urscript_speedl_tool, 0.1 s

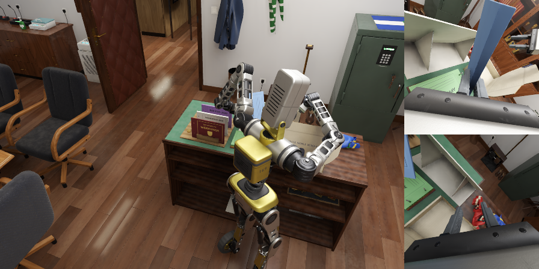R 621 1039 1530, 6 77 64, 73 -47 50, 42. L 270 1096 1598, 89 43 16, 36 -46 -81, 10. Base. Camera 2170, -2 63 78, 100 2 0

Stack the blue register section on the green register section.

speedl(in_tool([0.000, 0.000, 0.000, 0.00, 0.00, 0.00]), a=5) # right
rq_move(158) # right
speedl(in_tool([-0.107, 0.047, 0.115, -0.19, 0.58, -0.64]), a=5) # left
rq_move(254) # left
set_base([0.000, 0.000, 0.00])
